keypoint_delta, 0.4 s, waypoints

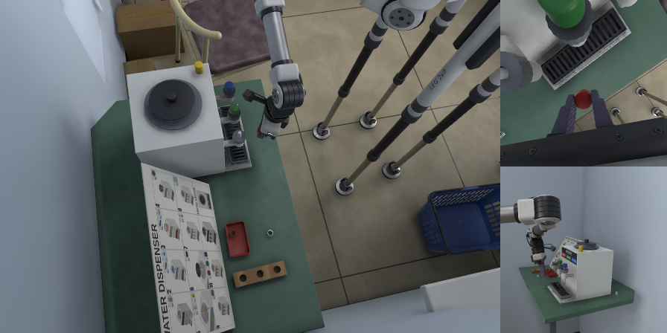R 85 1003 492, -20 98 5, 21 0 98, 25. Base. Camera 1121, 5 94 35, 100 -5 0

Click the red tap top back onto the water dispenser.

R480410492511501498489500480 B500500500
